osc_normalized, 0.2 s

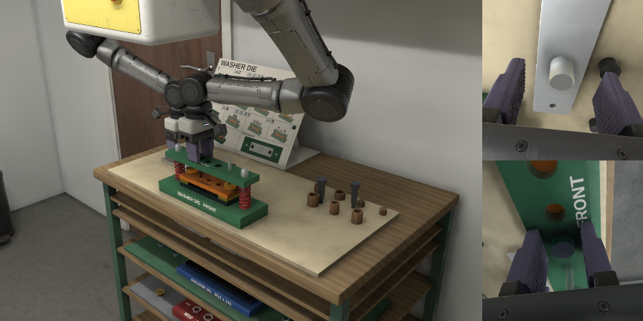R 175 30 141, 0 0 -100, -100 1 0, 34. L 284 229 70, 0 0 -100, 100 -2 0, 66. Base. Camera -620 -875 635, 66 64 -39, 69 -73 -1

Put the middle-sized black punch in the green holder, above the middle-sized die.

[0.003, 0.004, 0.080, 0.007, -0.008, -0.001, -0.04, 0.000, 0.000, 0.000, 0.000, 0.000, 0.000, -0.40, 0.000, 0.000, 0.000]
